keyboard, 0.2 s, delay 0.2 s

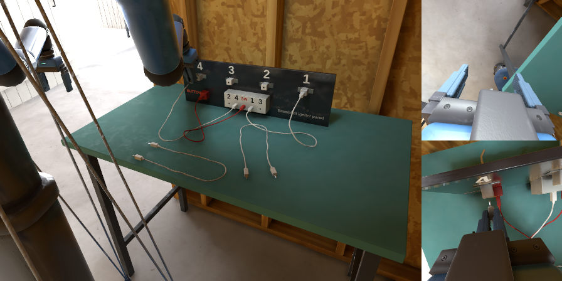R -103 408 1114, 17 94 30, 86 0 -50, 11. L -637 415 1124, 0 100 0, 98 0 -21, 94. Base. Camera 546, -4 53 85, 100 7 0

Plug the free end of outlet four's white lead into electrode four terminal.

R> d3 r1 w6 x11
